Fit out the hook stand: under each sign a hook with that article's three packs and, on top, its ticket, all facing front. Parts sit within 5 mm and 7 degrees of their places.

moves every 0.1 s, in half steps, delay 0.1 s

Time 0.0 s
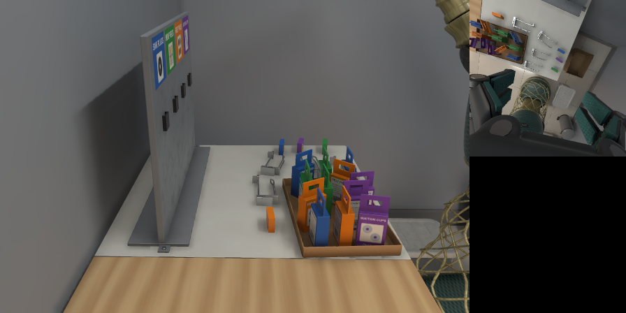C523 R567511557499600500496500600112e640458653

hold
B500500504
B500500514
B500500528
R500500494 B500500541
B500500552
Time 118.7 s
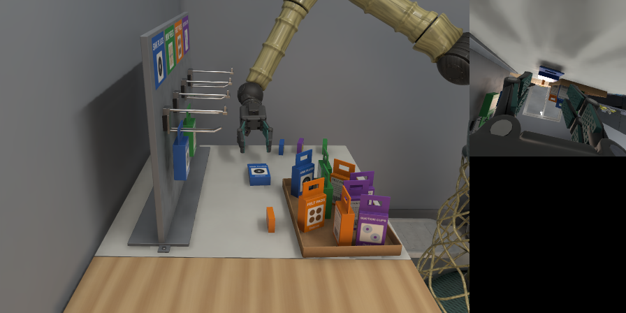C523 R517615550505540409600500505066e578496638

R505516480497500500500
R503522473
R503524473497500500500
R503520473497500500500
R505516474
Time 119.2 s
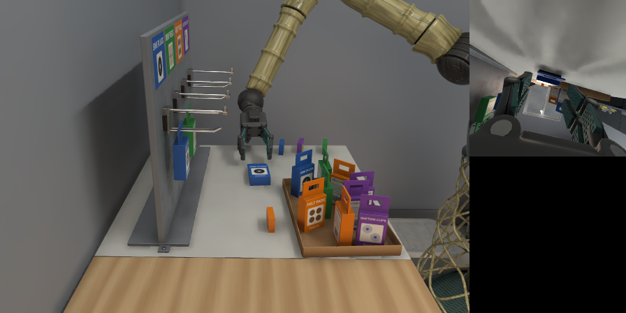C523 R517620544505538408600500505066e574503637

R503514476
R503512479
R502506486497502500500
hold
R501498501500500500500
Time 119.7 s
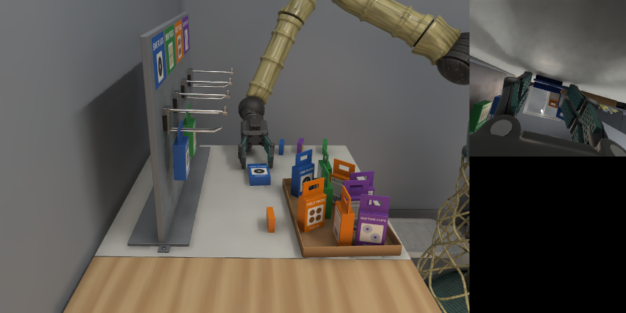C523 R518623539504537407600500504066e572506637

R500498500501500501486
hold
hold
hold
hold
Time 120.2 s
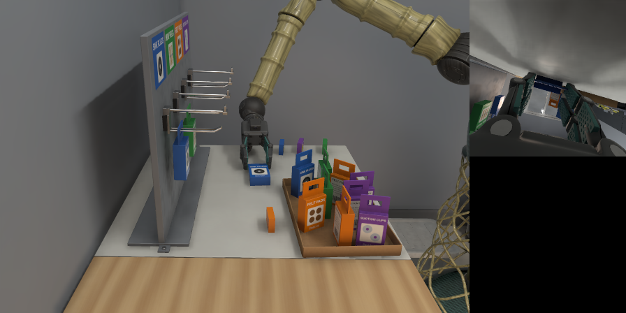C523 R518623539504537407600500504055e572506637

hold
R501478499
R501450499
R503414497500498500500
R504392496e545418484
R513380482508492500500e552398458
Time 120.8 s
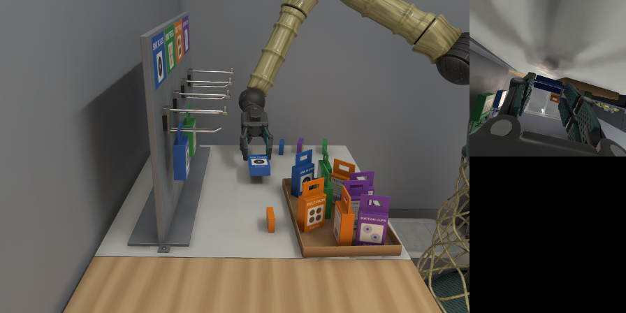C523 R518610539504537407600500505055e579493636

R524384468517484502500e555392437
R540394447527472503500e555404434
R554412433537464507500e548424439
R555422423543458512500e541434432
R552430417545454517500e532444421
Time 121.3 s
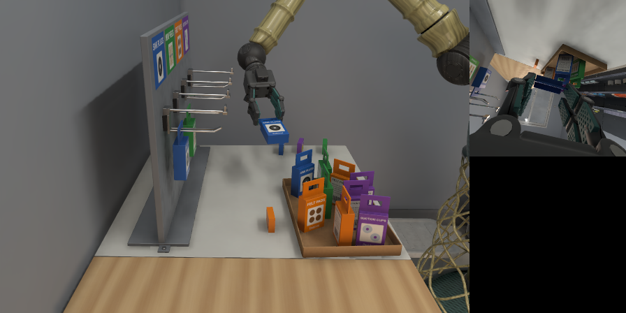C523 R527582527522559422596500527055e593469619

R545440413543452521500e526456410
R535446412542452525500e523464399
R522454414539454528500e527464376
R511462415537454531500e539464354
R502472412534454534500e545472348
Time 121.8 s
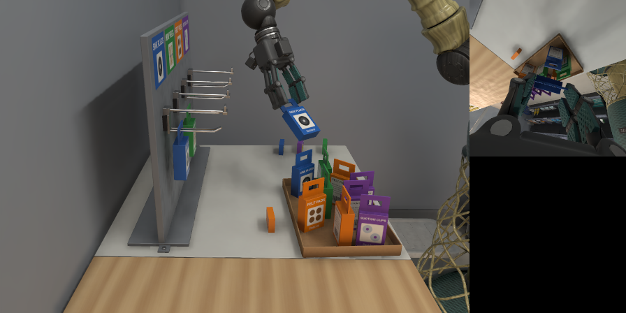C523 R536567504530589465575501566055e601458587

R492480414531454537500e548484356
R481488417527454541500e547494369
R471494416523454543500e546500382
R464500415519454545500e542506392
R454506414513454548500e544512396
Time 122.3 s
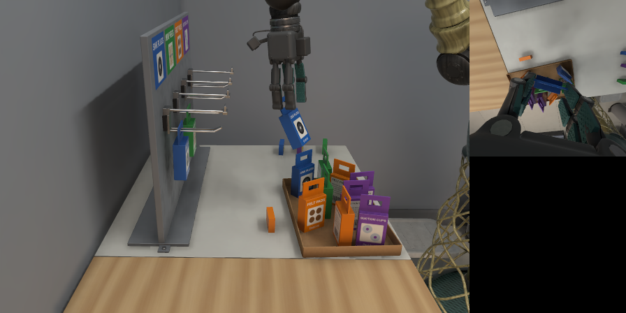C523 R531563481501600499539500592055e612457551

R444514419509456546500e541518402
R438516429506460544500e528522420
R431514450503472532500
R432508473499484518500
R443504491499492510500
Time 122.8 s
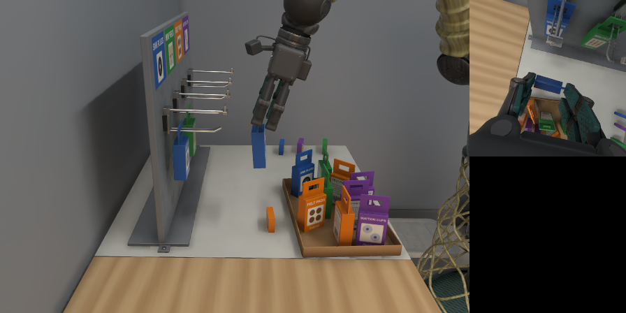C523 R515566462466594502505499600055e615463532

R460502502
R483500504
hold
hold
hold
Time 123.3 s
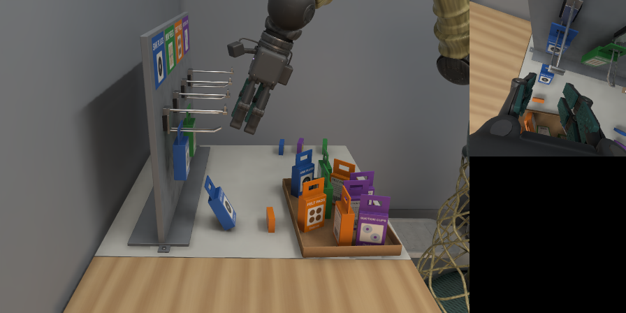C523 R508567461463593501503500600052e613465532

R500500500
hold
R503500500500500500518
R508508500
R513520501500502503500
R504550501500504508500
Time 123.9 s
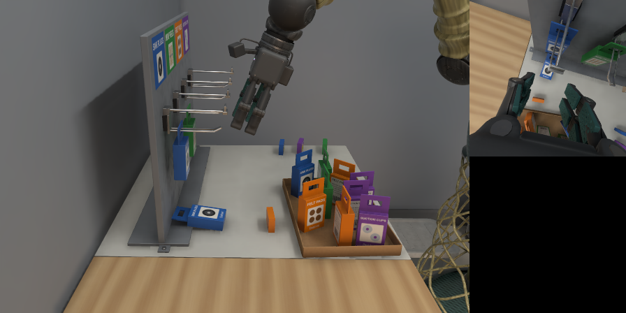C523 R509568462463593501504500600071e614465531

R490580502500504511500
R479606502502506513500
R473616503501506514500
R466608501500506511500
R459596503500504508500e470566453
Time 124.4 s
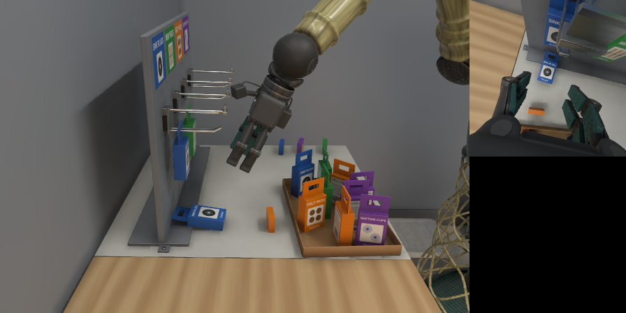C523 R504593462453588504509500600070e613478515

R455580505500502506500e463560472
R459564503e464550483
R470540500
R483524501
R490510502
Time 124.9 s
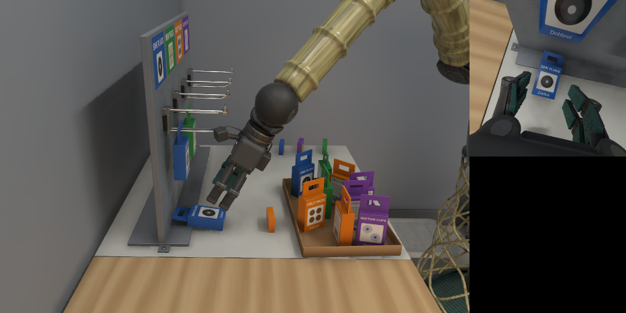C523 R494611463451587505510500599070e604490510

hold
hold
hold
hold
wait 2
R493514502499500501500
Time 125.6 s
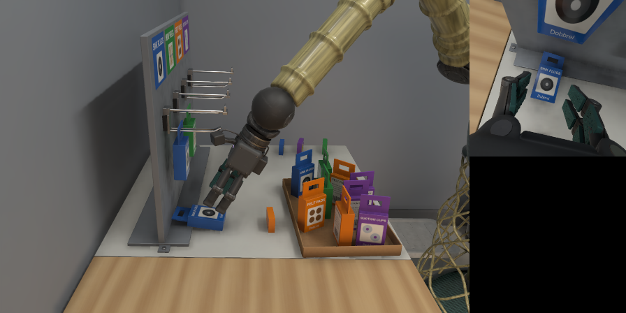C523 R493612463451587505510500599070e604490510

R485528502499498501500
R480538501499498501500
R480536501
R484532499499500501500
R487528499
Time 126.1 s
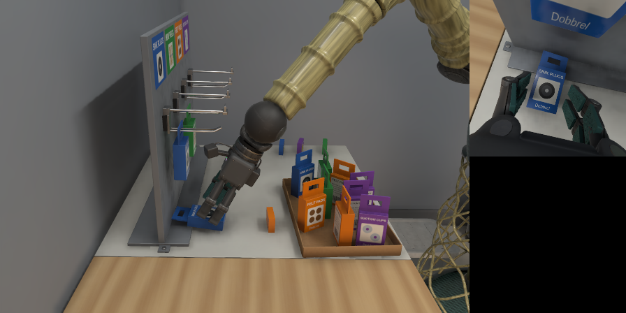C523 R489620463450586504509501600070e600496509

R493518502
R497504500
hold
R503498500500500500482
hold
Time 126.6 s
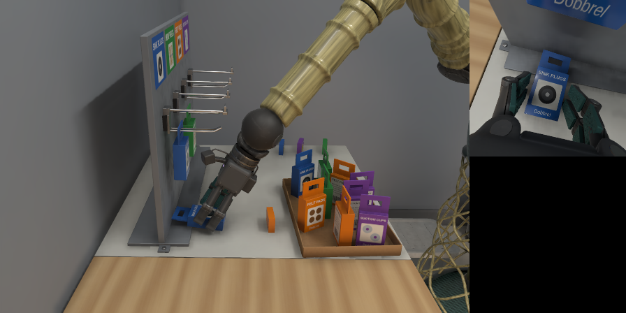C523 R488623463449586504509501600067e598499508

R500500500
hold
hold
hold
R507484501
R516470504500502500500
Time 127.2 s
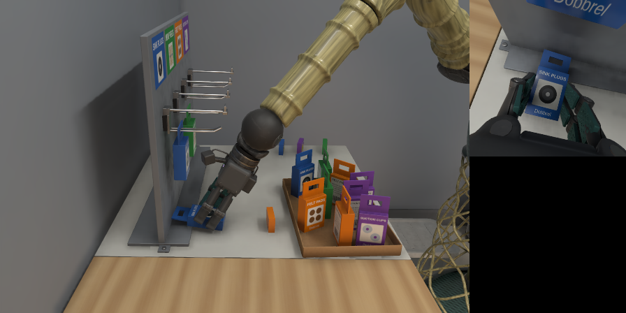C523 R488622464450586504509501600055e599498509

R531466520499510499500
R544472541500520497500
R555476564500532497500
R564480584500546497500e556460489
R563486596500560494500
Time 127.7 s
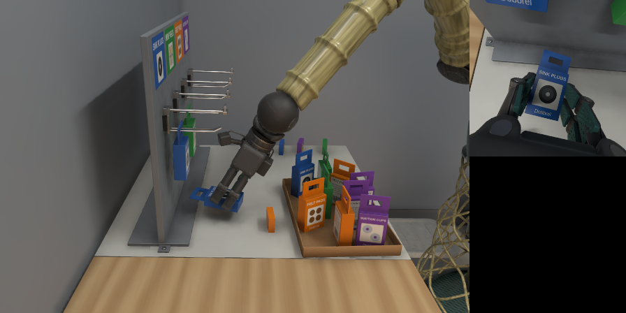C523 R501615477453587514533502594055e611487507

R554496604498570493500
R543506604498578493500e500490506
R535510600498580493500e481498515
R531512602497580494500e478504512
R531514596497580494500e477508514
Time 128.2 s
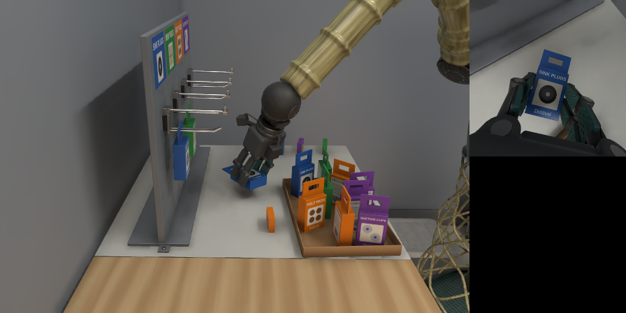C523 R513616505477590537586501550055e612485508

R528514585496572496500e474508517
R521516568497558497500e475506515
R513518545499538499500
R507520522500518500500
R505522510501508499500
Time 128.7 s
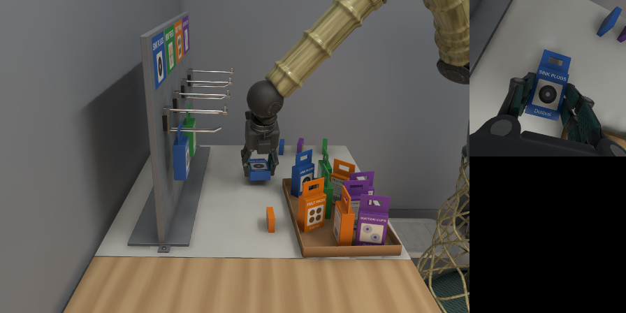C523 R518621520497592540600501507055e607487511

R502522504501504499515
R500514500500500500500
hold
hold
R501494501
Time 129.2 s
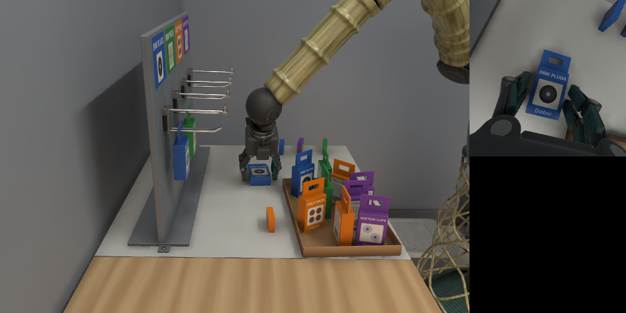C523 R518624521498592540600500505070e605489511

R500478500
R500460500497500500500
R506456503489500500500
R510466509477500498500
R514482521456500495500e479434603
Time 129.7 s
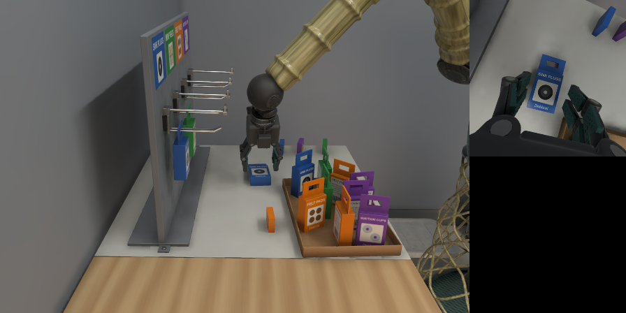C523 R519615522498595532600501506070e607479519

R515494531439502493500e465430639
R510496536439502495500e454442656
R503496538446500497500e449458662
R502498540449500496500e447476666
R499498543452500496500e449490673
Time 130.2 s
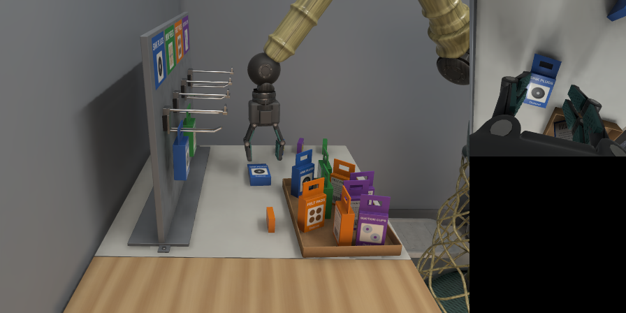C523 R522614531501598480600500506070e596466559

R496498545452500496500e451506675
R493498546452502496500e455520673
R492498544452502496500e460534667
R493498543449500496496e465548659
R492502536445500495500e464564646
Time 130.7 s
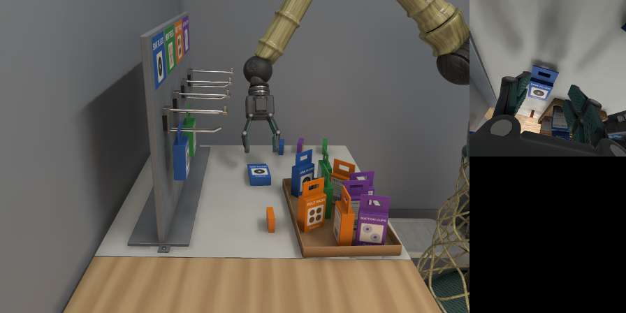C523 R520614543503579439600500505066e586472604

R489502530442500495500e461576628
R488504525443500497500e464588622
R489506517448500498500e468598620
R492504512459500497500
R495502509472500498500
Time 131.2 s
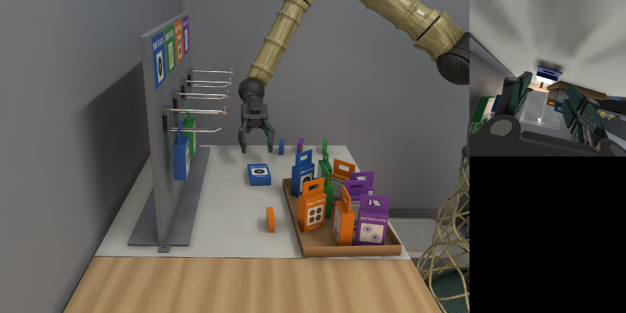C523 R517615549505541409600500505066e577495636

R499500501484500499500
hold
R504498496
hold
hold
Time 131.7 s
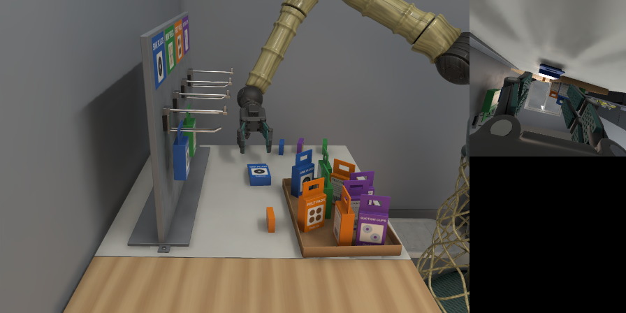C523 R517615549505535406600500505066e577500641

hold
hold
hold
hold
hold
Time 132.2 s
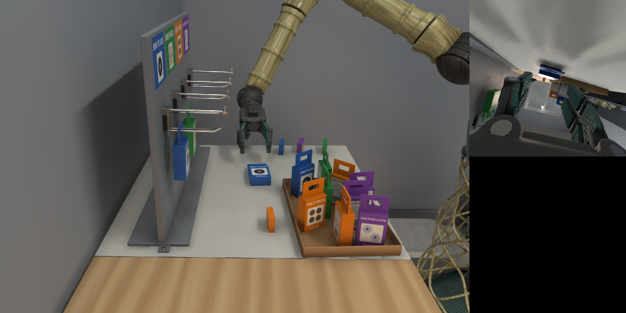C523 R517615550505534406600500505066e577500641

hold
R501498499
R503498497
hold
hold
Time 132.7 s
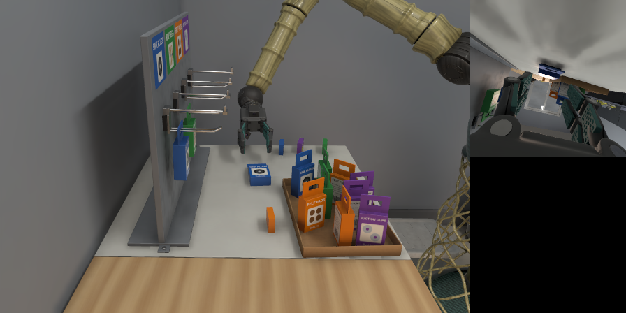C523 R517615549505535406600500505066e577500641

hold
R502510489
R503520476
R503524470
R503522467
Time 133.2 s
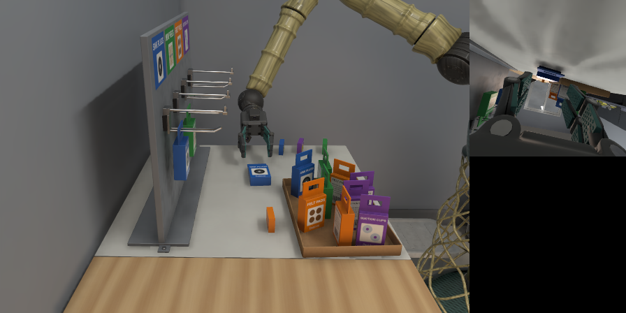C523 R517618545505535406600500506066e574503639

R503518467
R503516467
R503512470
R503512473
R502506483
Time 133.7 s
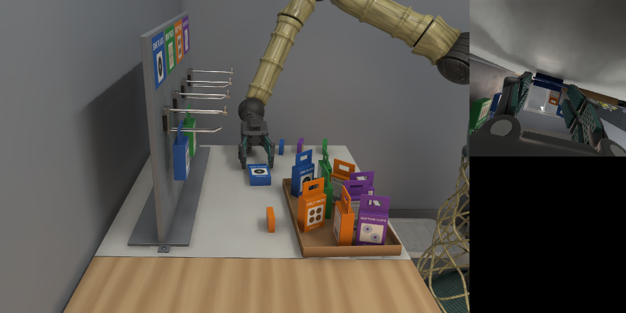C523 R518623537505534406600500506066e570507635

hold
hold
R501498501500500500486
hold
hold
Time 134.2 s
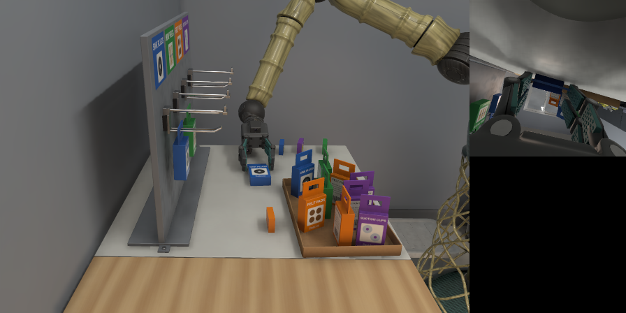C523 R518623536505535406600500506055e570507635

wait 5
R500500500
R499500501
hold
hold
hold
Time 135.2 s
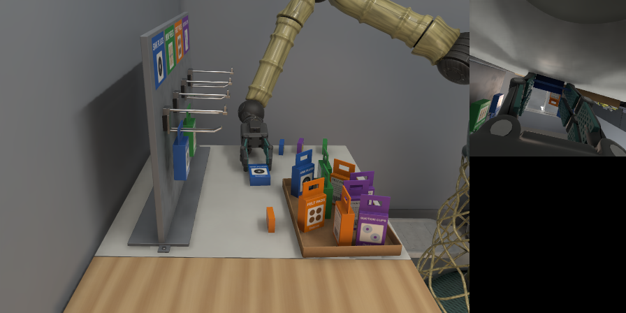C523 R518623536505534406600500506055e570507635

R501478499
R501452499
R503416497e534440499
R504392496e545420490
R512378484507492501500e552398467
